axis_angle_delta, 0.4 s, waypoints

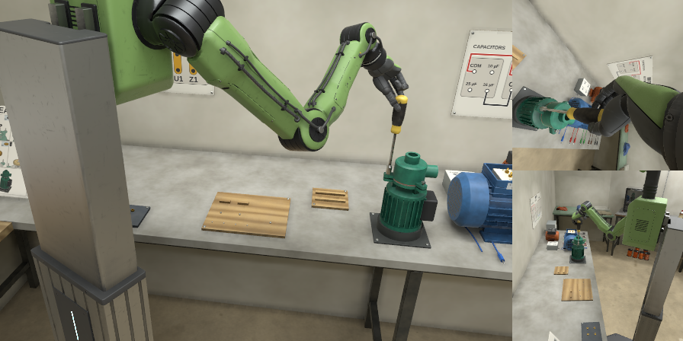R 609 -391 384, 2 -61 -80, 98 16 -10, 27, tips 15 26 125, 24 68 126, 7 68 126, -10 40 66. Base. Camera -530 -760 767, 72 52 -46, 60 -80 2

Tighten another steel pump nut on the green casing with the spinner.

position: 0.1 -0.2 0.0; rotation: 0.60 0.01 -0.80 24.5; gripper: 1.0; thumb: 0.2 1.6 -0.5; index: -0.1 -0.8 -0.2; middle: -0.1 -0.7 -0.3; ring: 0.0 0.0 -0.3
base: 0.0 0.0 0.0
